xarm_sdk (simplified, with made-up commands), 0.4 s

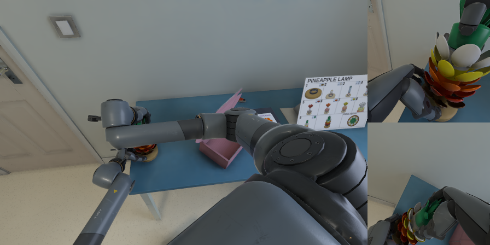R 557 -133 191, 0 1 -100, 70 -71 -1, 51, tips 16 12 124, 26 79 125, 6 79 125, -15 71 121. L 557 -104 28, -1 -72 -70, -100 -4 5, 43, tips 18 -4 123, 27 -83 125, 6 -44 73, -13 -41 65. Base. Head -35 50. Camera 109 -43 720, 53 -37 -76, -57 -82 0
right.set_servo_cartesian([557.1, -133.2, 190.6, -179.6, -0.1, 44.6])
right.set_gripper_position(449)
right.move_thumb(16.5, 12.1, 123.9)
right.move_index(26.5, 79.1, 125.1)
right.move_middle(5.6, 79.5, 124.9)
right.move_ring(-14.8, 71.4, 121.1)
left.set_servo_cartesian([557.2, -104.5, 27.6, 175.5, -45.8, -84.3])
left.set_gripper_position(379)
left.move_thumb(18.3, -4.2, 123.2)
left.move_index(26.9, -83.3, 124.9)
left.move_middle(5.6, -43.6, 73.0)
left.move_ring(-13.2, -40.8, 65.5)
base.move(0.0, 0.0, 0.0)
head.move(-35.1, 50.1)

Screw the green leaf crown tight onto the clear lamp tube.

right.set_servo_cartesian([558.8, -134.2, 191.4, -179.8, 0.3, 80.7])
right.set_gripper_position(542)
right.move_thumb(16.5, 7.2, 122.9)
right.move_index(27.1, 84.8, 124.4)
right.move_middle(5.6, 86.1, 124.7)
right.move_ring(-15.8, 84.4, 121.1)
left.set_servo_cartesian([554.8, -102.9, 10.5, 172.8, -44.1, -82.2])
left.set_gripper_position(370)
left.move_thumb(16.9, -5.9, 123.3)
left.move_index(26.8, -83.3, 125.2)
left.move_middle(5.6, -43.7, 73.1)
left.move_ring(-13.2, -40.8, 64.7)
head.move(-34.9, 50.1)
